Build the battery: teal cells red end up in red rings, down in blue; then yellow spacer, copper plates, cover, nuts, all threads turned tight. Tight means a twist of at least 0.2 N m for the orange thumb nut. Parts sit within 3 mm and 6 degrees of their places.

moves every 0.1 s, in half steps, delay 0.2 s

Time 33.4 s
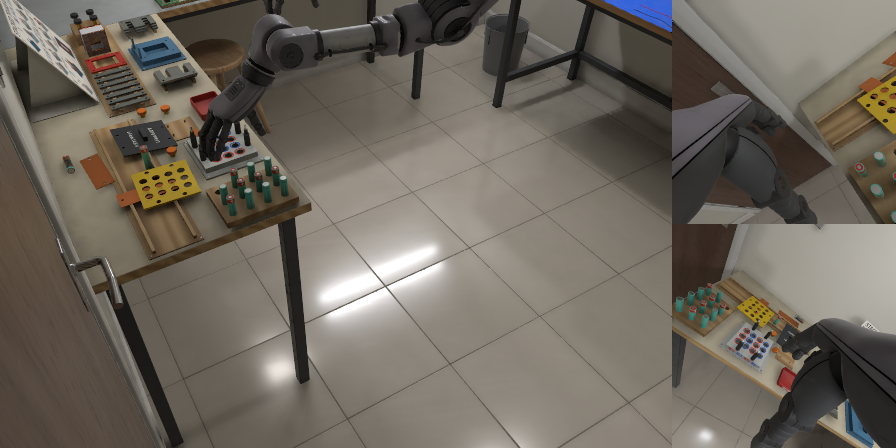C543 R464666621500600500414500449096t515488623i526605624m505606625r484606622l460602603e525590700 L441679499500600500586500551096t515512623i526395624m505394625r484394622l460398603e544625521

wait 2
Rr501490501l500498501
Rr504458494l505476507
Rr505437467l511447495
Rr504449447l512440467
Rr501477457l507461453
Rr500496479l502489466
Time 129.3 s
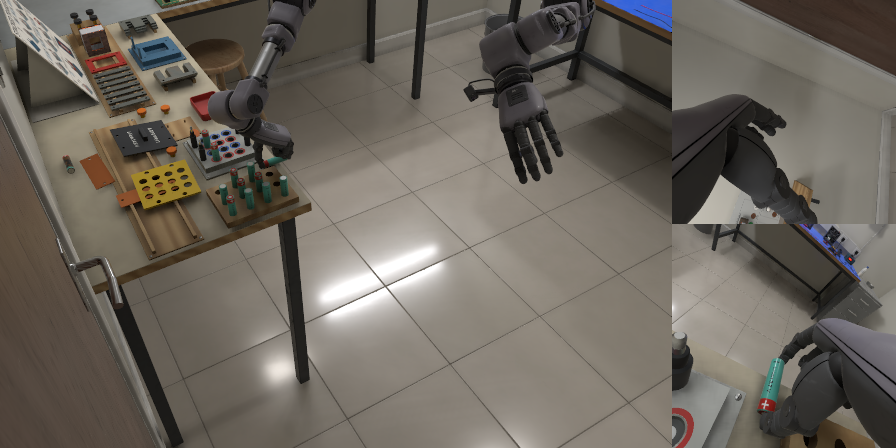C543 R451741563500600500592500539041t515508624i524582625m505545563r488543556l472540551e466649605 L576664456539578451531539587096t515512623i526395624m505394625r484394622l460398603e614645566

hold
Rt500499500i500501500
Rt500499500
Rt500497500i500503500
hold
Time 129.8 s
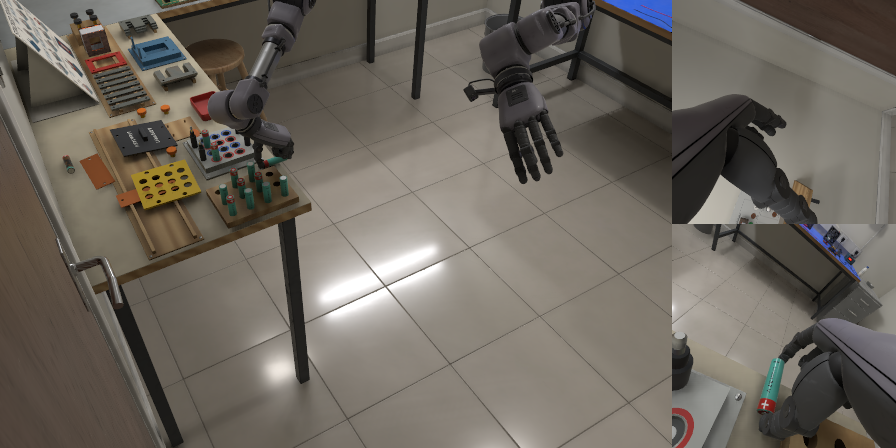C543 R451741563500600500592500539044t515506624i524584626m505545563r488543556l472540551e466649605 L576664456539578451531539587096t515512623i526395624m505394625r484394622l460398603e614645566

Ri500503500m500499502r500499502l500499502
Rt501500500i500502500m500499506r500498506l501498505
Rt500501500r500497507l501497506
R500492500t500501500m500500506r500498507l500498505
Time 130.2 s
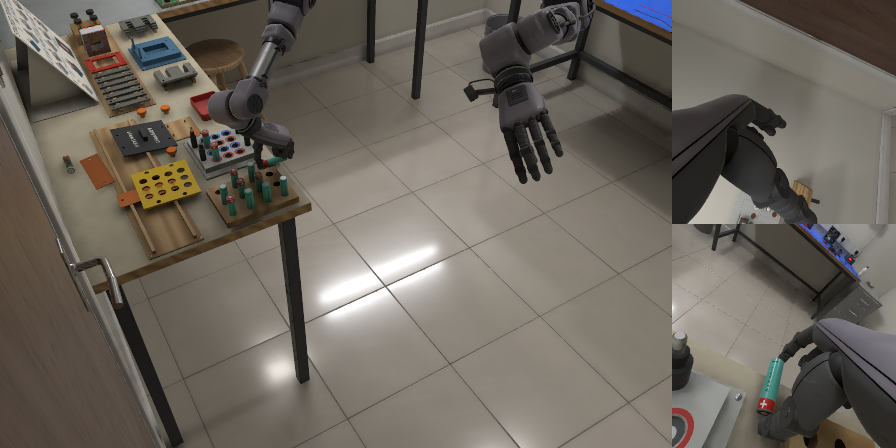C543 R451741563500600500592500539048t515503624i524587626m505545563r488543556l472540551e466649605 L576664456539578451531539587096t515512623i526395624m505394625r484394622l460398603e614645566

R500482500m500500506l500500504
R500472500r500500503
R500466500
R500470500m500500501l500500501
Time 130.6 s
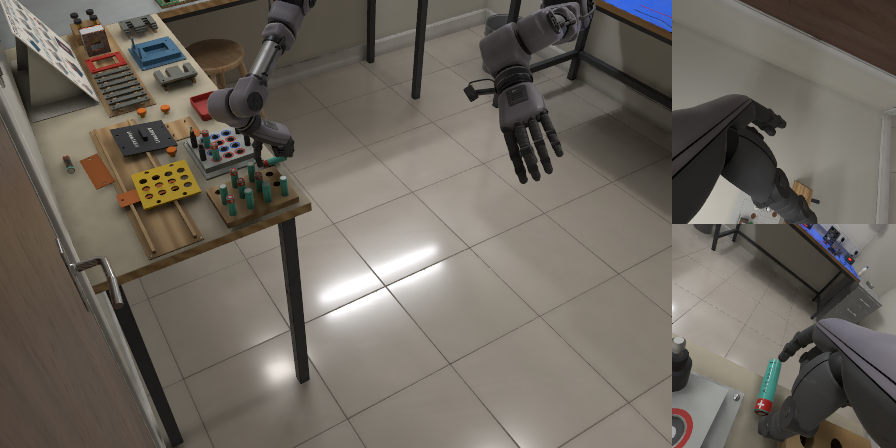C543 R451739563500600500592500539047t515504624i524588626m505544571r489540565l473537558e466649606 L576664456539578451531539587096t515512623i526395624m505394625r484394622l460398603e614645566

R500478500
hold
R500498500
hold
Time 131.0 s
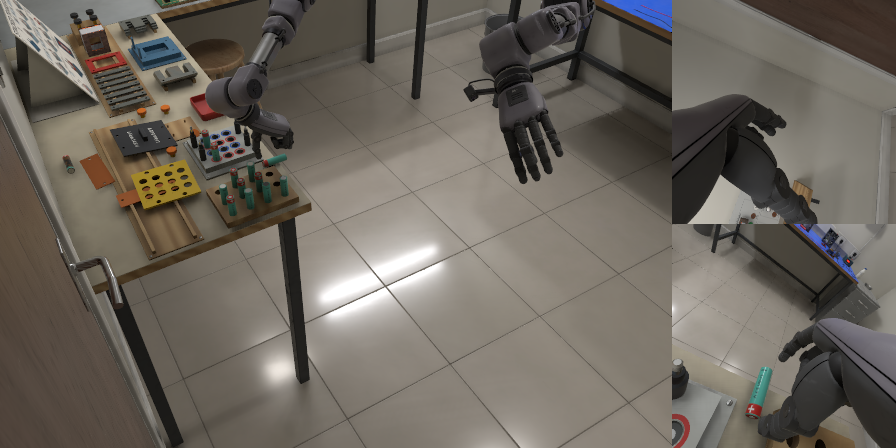C543 R451733563500600500592500539047t515504624i524588626m505544574r489540566l473538560e467649610 L576664456539578451531539587096t515512623i526395624m505394625r484394622l460398603e614645566

hold
Ri500501500m500500501
Rt500496501i501506501m500501512
Rt500490500i501508501m500513534
Rt500486499i501513499m500544547
Rt500488498m500557537
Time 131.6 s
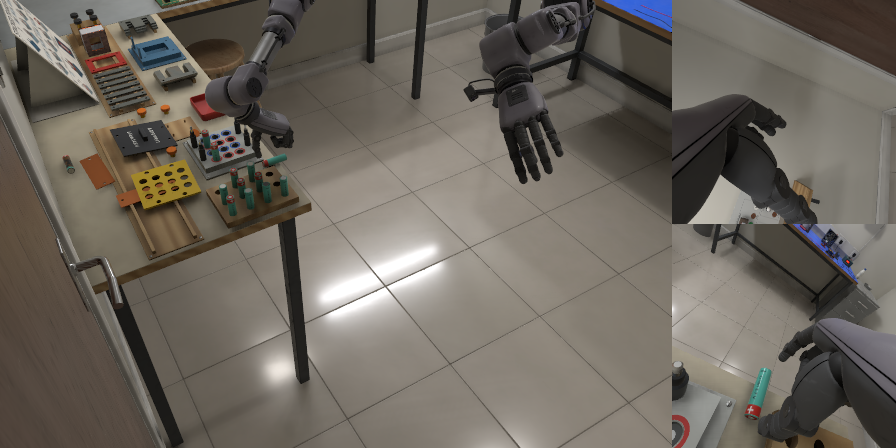C543 R451733563500600500592500539049t515503625i524590626m505543577r489540566l473538560e467649611 L576664456539578451531539587096t515512623i526395624m505394625r484394622l460398603e614645566

Ri501508498m500548516
Rm500525502
hold
Rm500503500
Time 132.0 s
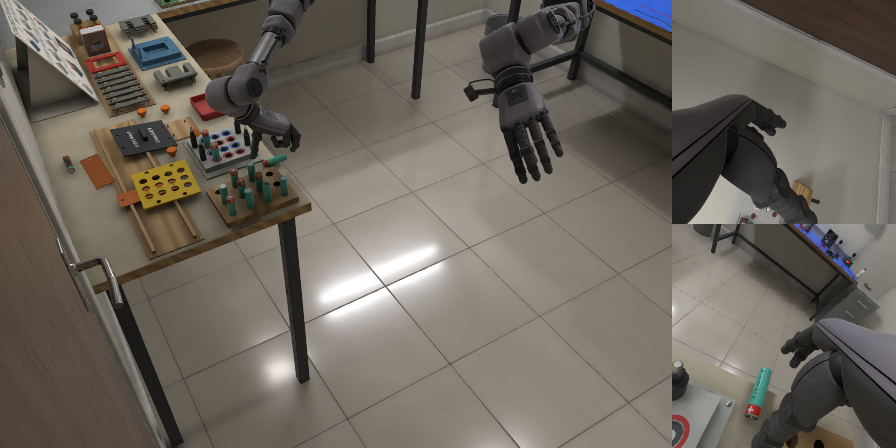C543 R451733563500600500592500539096t515489623i526603625m505597626r489540566l473538560e467649611 L576664456539578451531539587096t515512623i526395624m505394625r484394622l460398603e614645566

R501500504498500504500t500503501i499493501m500495500
R501500512494498512500t500506501i499490501m500491500
R503502530487496527500t500510502i499488501m500489500
R504506549481494544500t500511501i499490500m500489500
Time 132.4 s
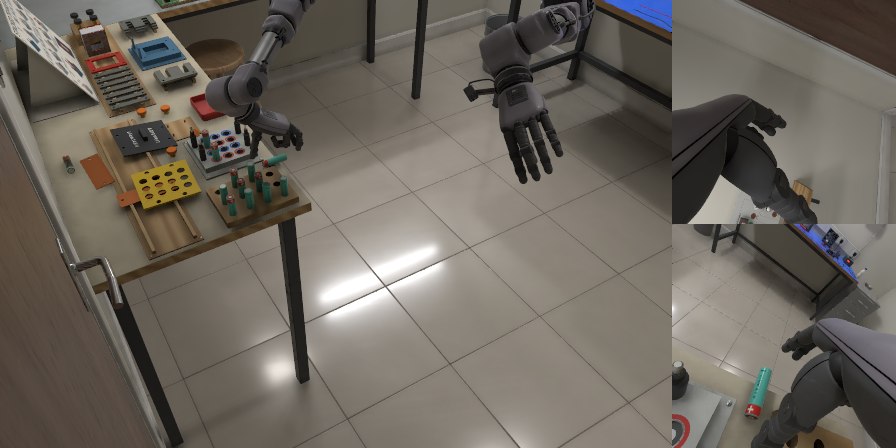C543 R450733564499600499592501539096t515488623i526603625m505605626r489540566l473538560e467649611 L575664456539578451531539587096t515512623i526395624m505394625r484394622l460398603e614645566

R506508562474492556500t500511500i499490500m500489500
R504508566469490563500t500509500i499489500m500489500
R501508569466490568500t500509500i499489500m500489500
R502508563467490567500t500509500i499489500m500489500
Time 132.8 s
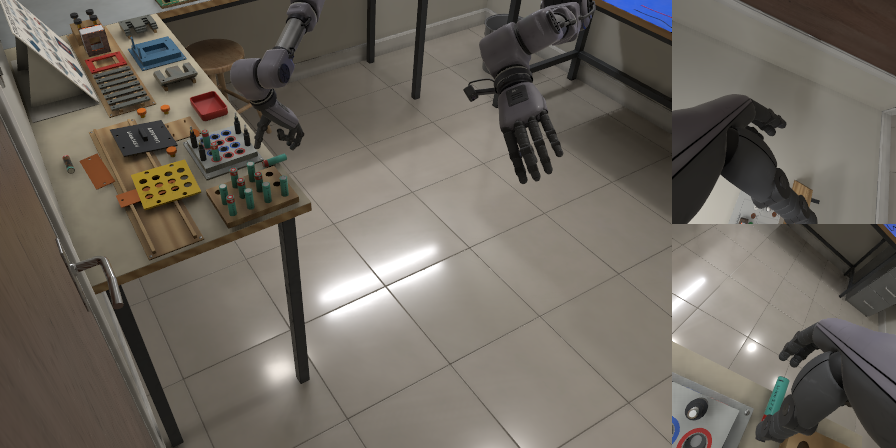C543 R450734574464592482583540540070t515503625i524587626m505588625r489540566l473538560e487644634 L576664456539578451531539587096t515512623i526395624m505394625r484394622l460398603e614645566

R509510546468490558500t500509500i499489500m500489500
R516514515475494543500t500509500i499494500m500489500
R519516496480496537500t500510500i499494500m500495500
R522516486481498534500t500510500i500496500m500495500
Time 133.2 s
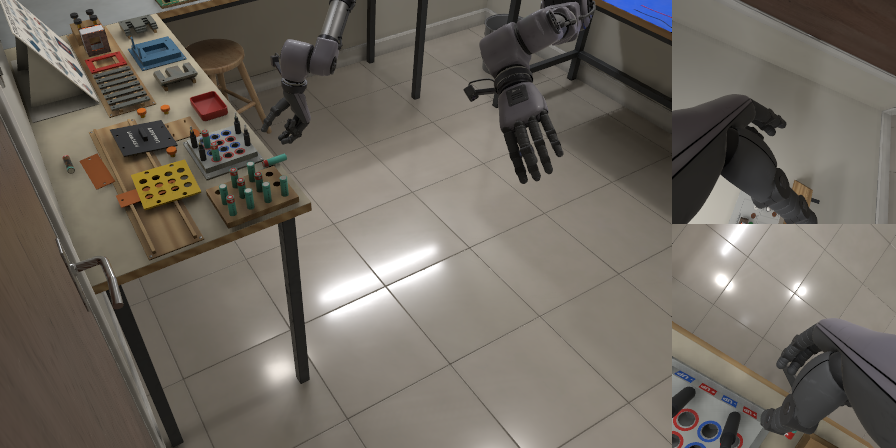C543 R449735584434565463557576532049t515512625i523575626m505576626r489540566l473538560e502637644 L576664457539578451531539587096t515512623i526395624m505394625r484394622l460398603e614645566

R525518484481498529500t500501499m500497499
R526520481483498525500t500501500m500499500
R523520478483498525500t500503500m500499500
R525524477481498529500t500503500i500498500m500499500
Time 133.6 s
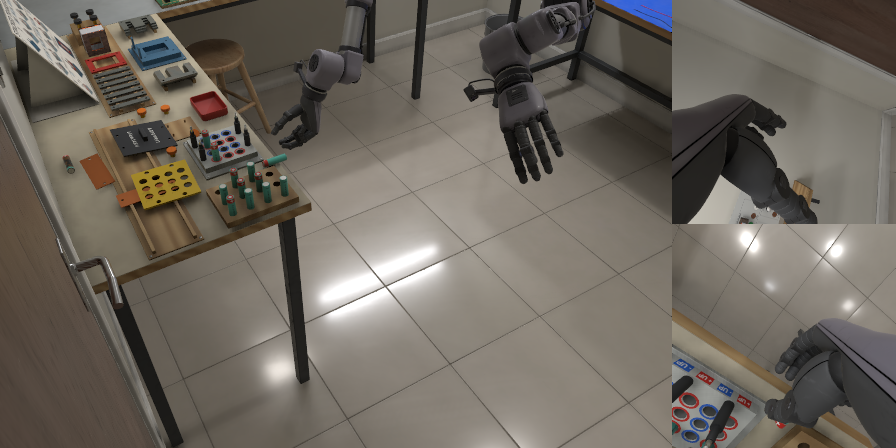C543 R454737581420538454533592520032t515521624i522568626m505568625r489540566l473538560e505637642 L576664456539578451531539587096t515512623i526395624m505394625r484394622l460398603e614645566

R527528473479500535500i500499500m500499500
R526524471479498533500t500502500
R523516473482498523500i500501500
R514510485488498514500
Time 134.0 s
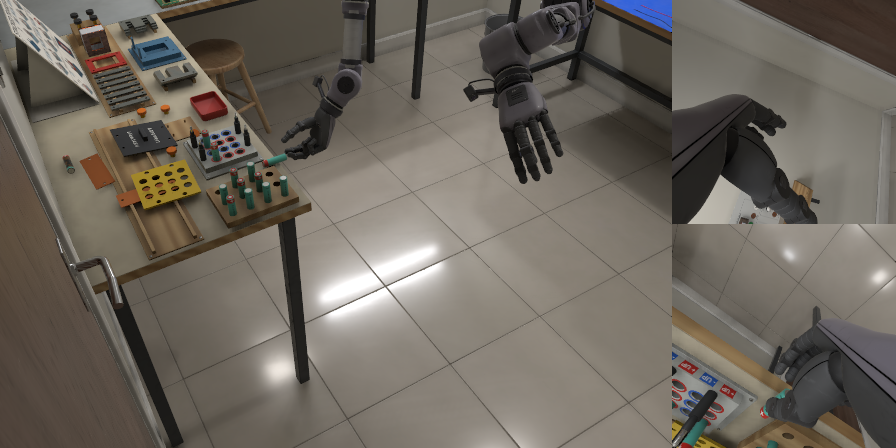C543 R458741577414516451513599509029t515524625i522567626m505568625r489540566l473538560e501641635 L575664457539578451531539587096t515512623i526395624m505394625r484394622l460398603e614645566

R505504494
hold
hold
hold
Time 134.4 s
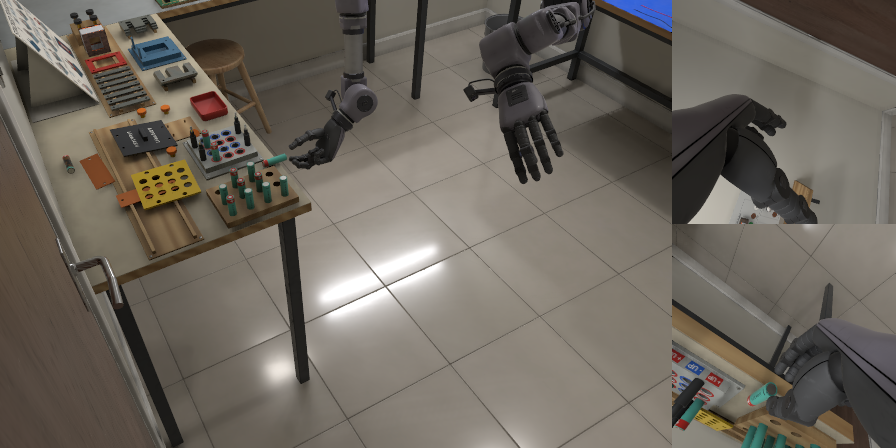C543 R462743573414500449500600499028t515525625i522568626m505568625r489540566l473538560e497645625 L576664456539578451531539587096t515512623i526395624m505394625r484394622l460398603e614645566

R491502494
R481504491501500502500
R477502489
R479500488
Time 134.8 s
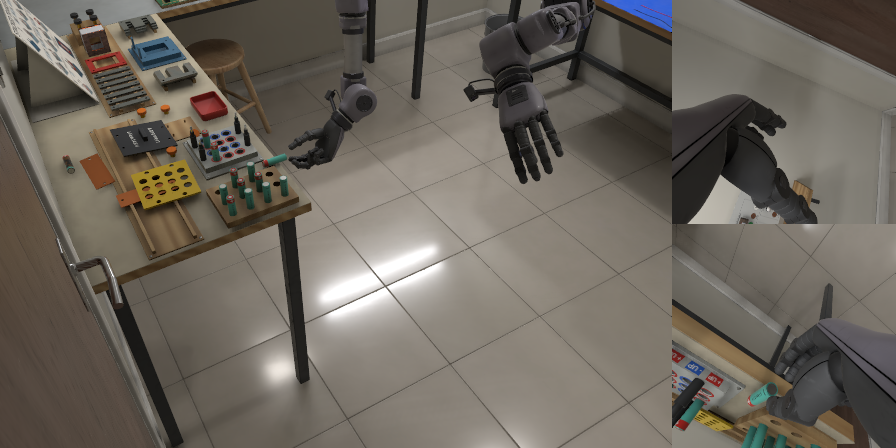C543 R460743572414500449500600500028t515525625i522568626m505568625r489540566l473538560e496646624 L576664456539578451531539587096t515512623i526395624m505394625r484394622l460398603e614645566

R480500490
R482500489
R490500493
hold
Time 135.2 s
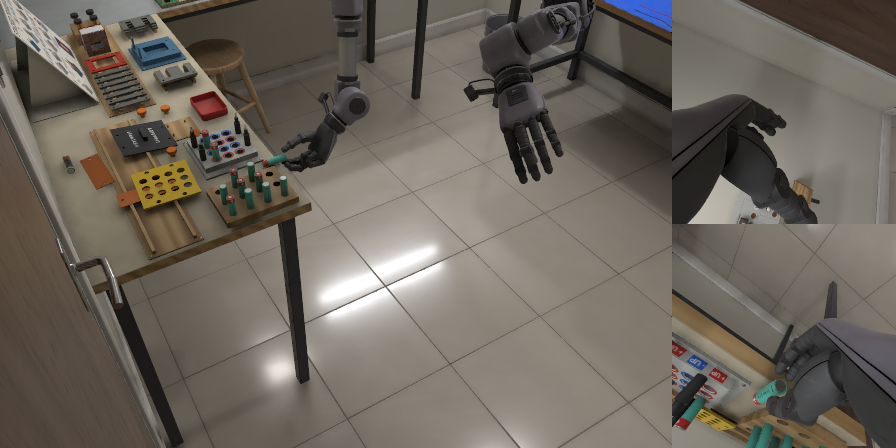C543 R456743570414500449500600500028t515525625i522568626m505568625r489540566l473538560e495646624 L576664456539578451531539587096t515512623i526395624m505394625r484394622l460398603e614645566

hold
Rt500503500i500497500m500498500
Rt500506500i499494500m500495500
Ri499494500m500495500
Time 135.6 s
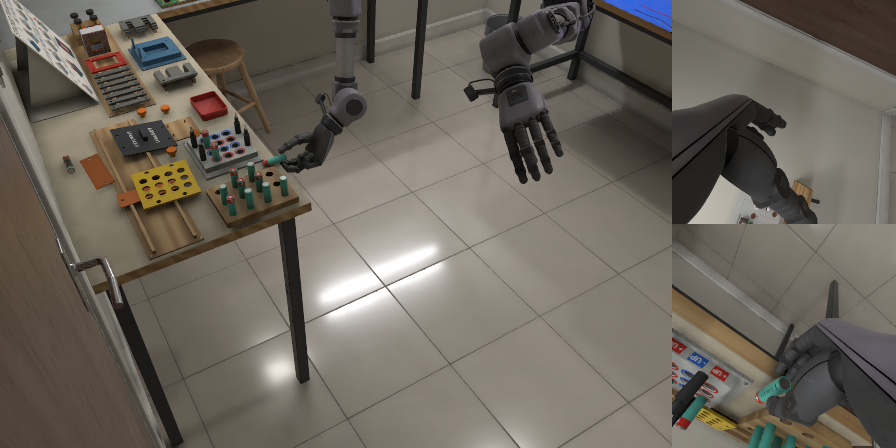C543 R455743569414500449500600500028t515526625i522568626m505567625r489540566l473538560e494647623 L576664456539578451531539587096t515512623i526395624m505394625r484394622l460398603e614645566

Rt500505500i499494500m500495500
Rt500505500i499493500m500495500
Rt500503500i499493500m500495500
Rt500500499i500498499m500495500
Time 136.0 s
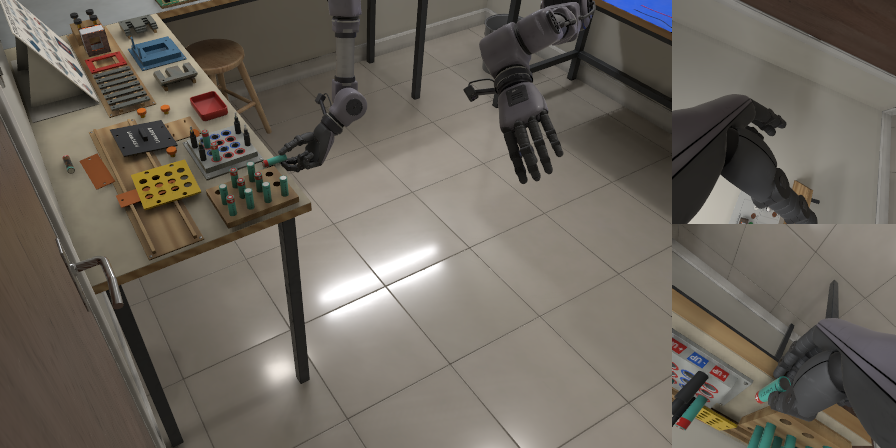C543 R455743569414500449500600500014t515532625i522560626m505561625r489540566l473538560e494647623 L576664456539578451531539587096t515512623i526395624m505394625r484394622l460398603e614645566

Rt501507498i500495498m500498499
Rt502516495i499493497m500496497r500500498l500500498
Rt502522493i499490497m500494496r500500497
Rl500500497
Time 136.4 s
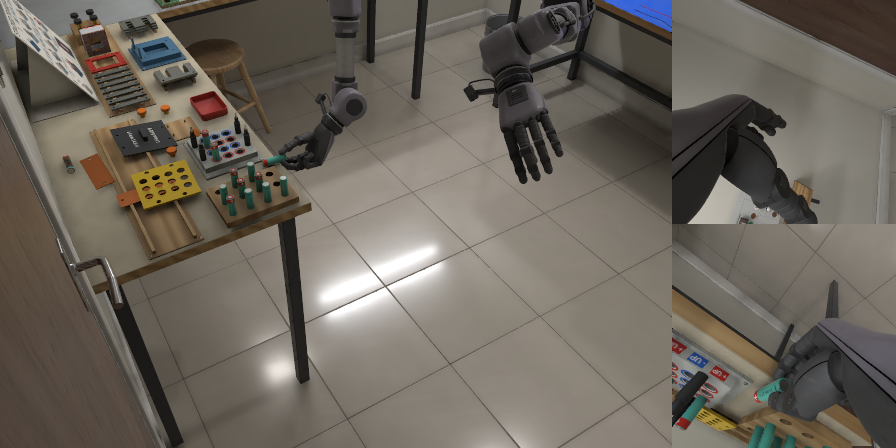C543 R455743569414500449500600500013t515531625i521559626m505558626r489540566l473538560e494647623 L576664456539578451531539587096t515512623i526395624m505394625r484394622l460398603e614645566

R500496500t502519494i499488496m500493497r500500497
R500490500r500500497l500500498
R500488500l500500498
R500490500t503518494r500500497l500500498
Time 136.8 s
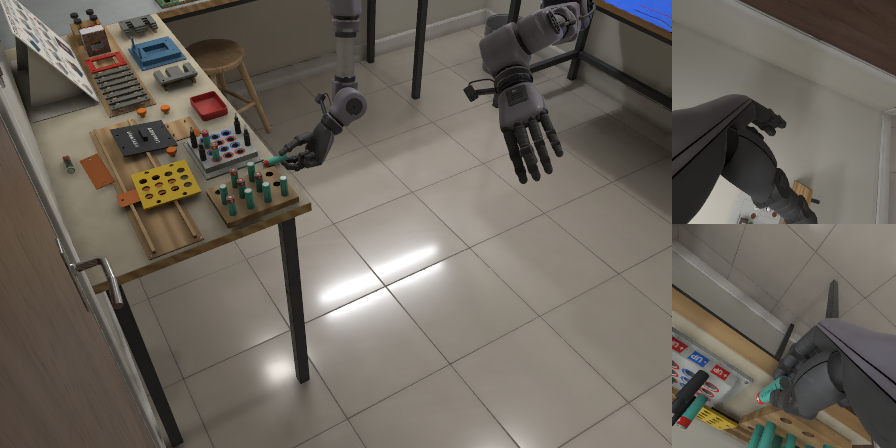C543 R455743569414500449500600500011t514534624i521559626m505559625r489540562l473538557e494646624 L576664456539578451531539587096t515512623i526395624m505394625r484394622l460398603e614645566

R500494500
Rr500501497l500501498
hold
hold
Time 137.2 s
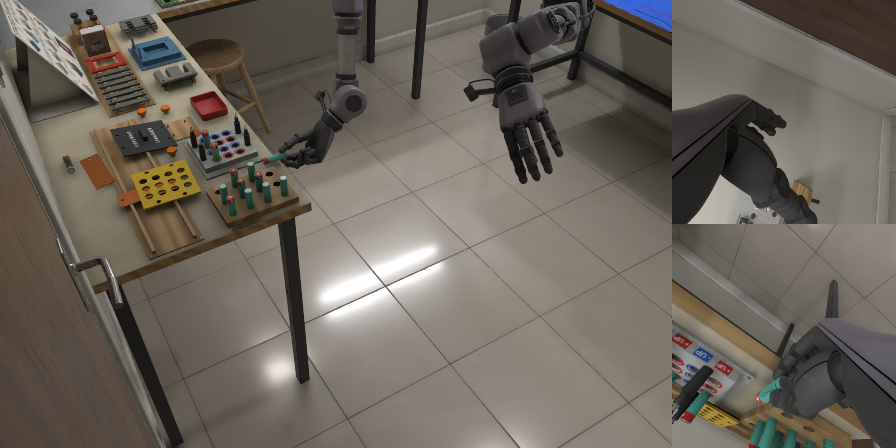C543 R455741569414500449500600500011t515534624i521559626m505559625r488541558l473538554e496646626 L576664456539578451531539587096t515512623i526395624m505394625r484394622l460398603e614645566

R502490506500500497500r500501498l500501498
R501480514504500492500
R494476532511500482500
R488470544519500471500
R485470544519500471500
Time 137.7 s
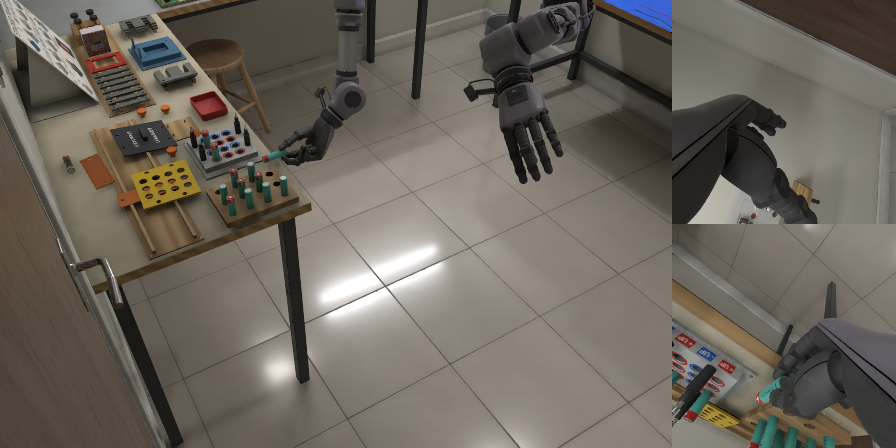C543 R455739571414503449503600502011t515534624i521559626m505559625r488542556l472539552e497644631 L576664456539578451531539587096t515512623i526395624m505394625r484394622l460398603e614645566

R487474540517500472500t503520493i499487495m500492496r500501500l500501499
R485476536517502472500i499486495m500491496
R485474536515502474500
R486476535515502474500
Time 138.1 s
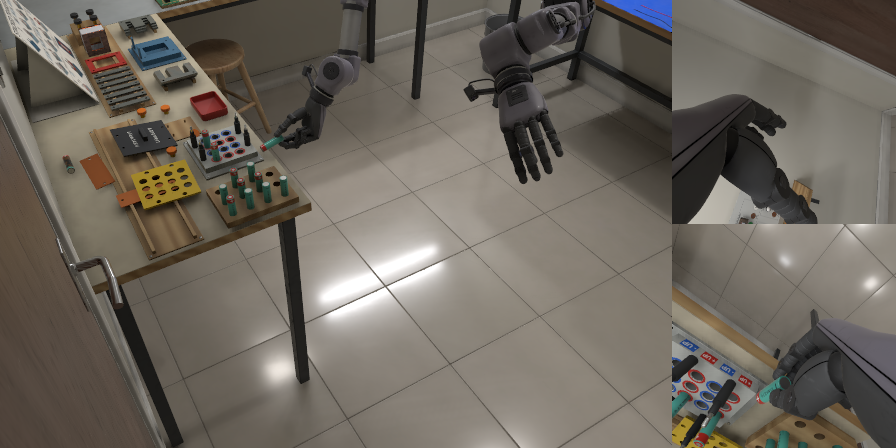C543 R452734580417528451524596515011t515534624i521559626m505559625r488542556l472540551e504636645 L576664456539578451531539587096t515512623i526395624m505394625r484394622l460398603e614645566

R486476535517502472500
R480464530521506465500
R471448521524510455500
R468438511523514448500
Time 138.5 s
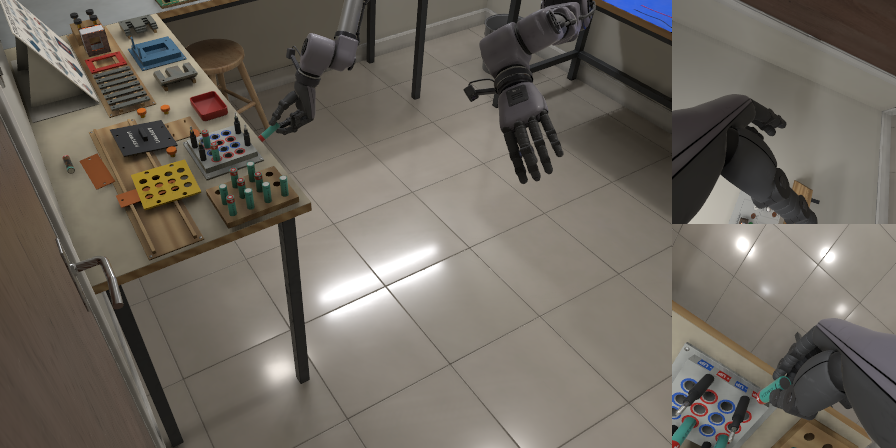C543 R449728589427553457546585526010t515534624i521559626m505558625r488543556l472541550e506631652 L576664456539578451531539587096t515512623i526395624m505394625r484394622l460398603e614645566

R465432503522516446500
R463432500520516446500
R460436500519514449500
R450444493519514451500
